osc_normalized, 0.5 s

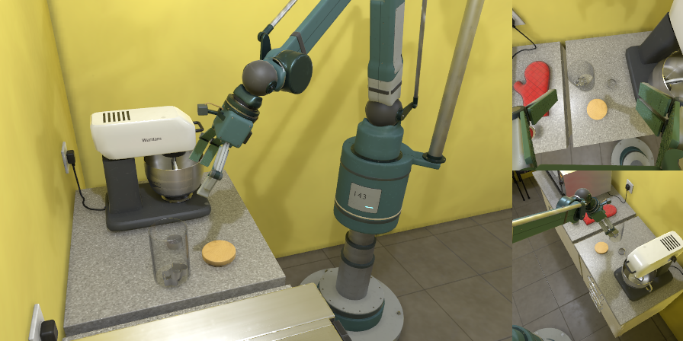R 835 -328 1147, 29 -41 -86, -81 -59 0, 164. Camera 1607 200 1680, -79 -38 -48, -44 90 3

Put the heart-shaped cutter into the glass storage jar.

done
